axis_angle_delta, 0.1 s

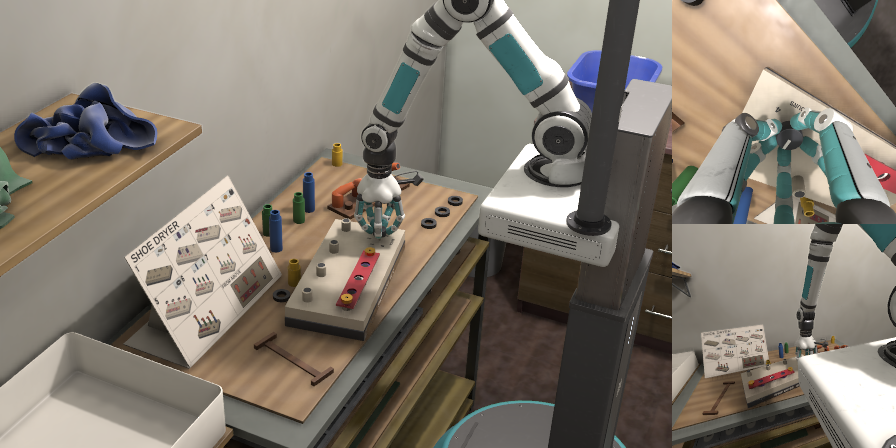R 464 61 100, -3 2 -100, 22 97 1, 28, tips 0 -18 147, 25 -8 146, 16 23 146, -12 17 146, -15 -5 146. Base. Camera -364 1903 1370, 39 -75 -53, -89 -46 0

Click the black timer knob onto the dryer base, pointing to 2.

position: 0.0 -0.1 -0.2; gripper: 1.3; thumb: 0.1 1.2 -0.7; index: -1.8 0.8 -1.0; middle: -1.1 -1.7 -1.0; ring: 1.2 -1.3 -1.0; little: 1.6 0.6 -1.0
